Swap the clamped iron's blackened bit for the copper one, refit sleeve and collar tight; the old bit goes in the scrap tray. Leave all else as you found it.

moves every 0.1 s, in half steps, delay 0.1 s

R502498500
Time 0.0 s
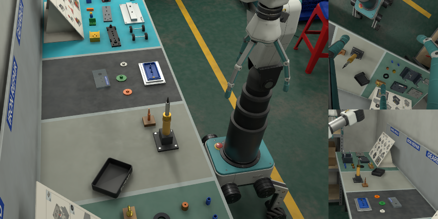C544 R570653442500600500519500402175t500404700i583548700m417548700e520599513

R498498502500514500500t500506500i495497500m505497500e501484510
R489498504500538500500t500512500i490494500m510494500e501466522
R476498511500566502500t500511500i490494500m510494500e497458534
R461500515500590502500t500511500i491495500m509495500
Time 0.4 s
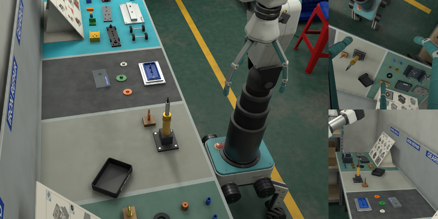C544 R569653442500600500506500400159t500414700i575543700m425543700e520596515

R447502519500606500500t500511500i490495500m510495500
R436504521500612500500t500511500i491495500m509495500
R428506526500614500500t500511500i491495500m509495500
R425510528500614500500t500511500i491494500m509494500e476480557
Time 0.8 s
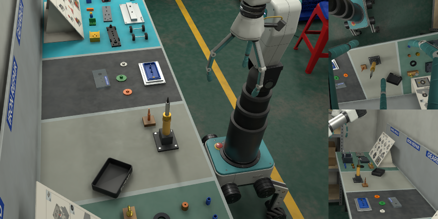C544 R558653446500600500439500421128t500430700i561536700m439536700e517590524

R426514526500614500500t500511500i491494500m509494500e477480559
R426516526500614500500t500511500i490494500m510494500
R426518526500614502500t500511500i490495500m510495500
R426522526500614502500t500511500i490495500m510495500e477500547
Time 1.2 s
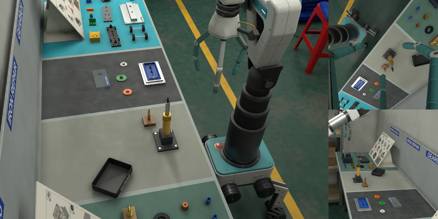C544 R546656450500600500404500471102t500444700i550529700m450529700e514588532

R428526526500612502500t500512500i490494500m510494500
R428530524500612500500t500512500i490494500m510494500
R430534522500614500500t500512500i490494500m510494500
R434538521500614502500t500512500i489494500m511494500e491494535
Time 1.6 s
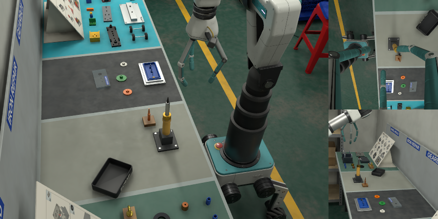C544 R531662455500600500411500547067t500462700i536521700m464520700e510587542

R439544519500614502500t500506500i489494500m511494500e496490530
R441550518500614502500t500506500i495497500m505497500
R447556517500614500500t500502499
R453564515500614500500t500510498i490494497m510494497
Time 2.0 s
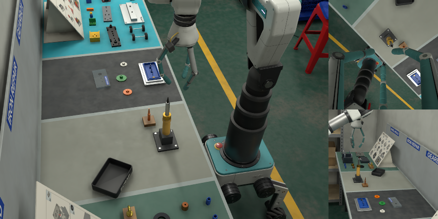C544 R521669458500600500454500589048t500470700i527515700m473515700e509586545

R464566511500614502500t500501500i499499500m502499500
R477568507500614502500t500505499i493496498m507496498e505496495
R488564502500614502500t500496501i503502501m496502501e508494487
R496558499500614502500m497502501e511492483
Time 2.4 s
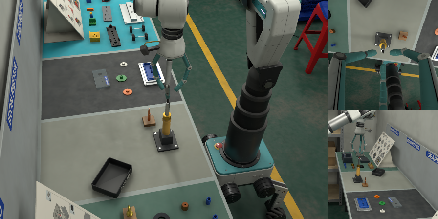C544 R514681460500600500522500597034t500476698i520512698m480512698e509586547

R500554500500614500500e513490480
R502552500500614500500e518486476
R502550498500614500500
R502550498500614502500
